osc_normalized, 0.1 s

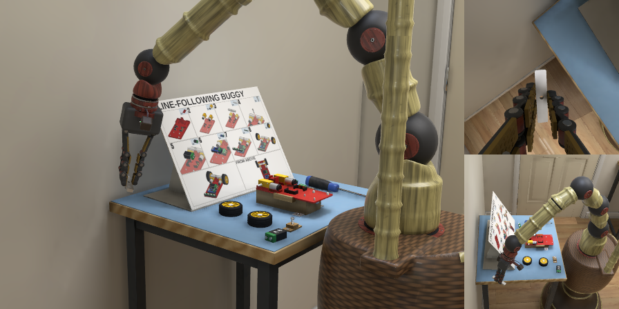R 631 250 104, 23 8 -97, -53 -83 -19, 15. Camera -536 1262 534, 62 -75 -24, -77 -64 1

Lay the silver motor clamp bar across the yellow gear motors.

[-0.081, -0.003, 0.057, 0.068, -0.043, -0.136, 1.00]
